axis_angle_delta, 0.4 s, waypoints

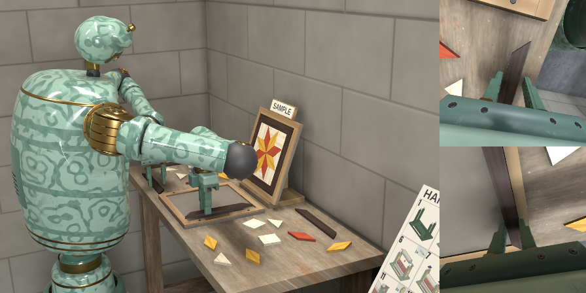R 368 -99 840, -1 -1 -100, 0 -100 1, 24. L 314 232 823, 0 0 -100, -100 0 0, 39. Base. Camera -174 -1552 1512, 36 88 -30, 92 -39 -3

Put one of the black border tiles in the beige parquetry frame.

right position: 1.0 0.2 -0.5; rotation: 0.47 -0.63 0.62 0.9; gripper: 0.0
left position: 0.0 0.0 -0.5; rotation: -0.60 -0.58 -0.55 0.2
base: 0.0 0.0 -0.1
